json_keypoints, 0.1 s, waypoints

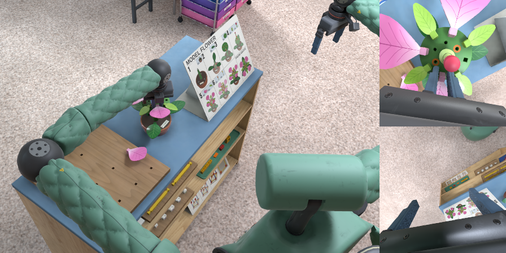R 493 -651 429, 0 0 -100, 0 100 0, 110. L 783 -113 177, 16 -7 -99, -40 -91 0, 19. Camera -77 450 1293, 48 -42 -77, -60 -80 5
{"right": {"points": [493.8, -650.9, 549.1, 493.4, -715.6, 428.9, 493.5, -585.6, 429.2]}, "left": {"points": [764.4, -105.2, 295.1, 775.5, -130.9, 176.8, 791.1, -95.5, 176.9]}}

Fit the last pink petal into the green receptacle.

{"right": {"points": [494.1, -650.8, 549.1, 493.9, -715.4, 428.9, 493.7, -585.4, 429.3]}, "left": {"points": [763.6, -104.4, 344.9, 775.4, -130.7, 226.8, 791.1, -95.3, 226.8]}}
